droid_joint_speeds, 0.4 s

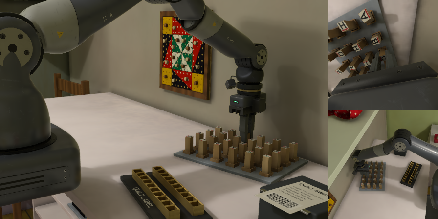R joints -3 73 43 0 64 82, 689 34 44, 0 0 -100, 98 20 0, 15. Torso joints 580. Base. Camera -77 -730 351, 53 82 -21, 84 -54 1

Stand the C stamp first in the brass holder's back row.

[0.00, -0.01, 0.00, 0.00, 0.00, -0.11, 1.00, 0.000, 0.000, 0.000, 0.000]
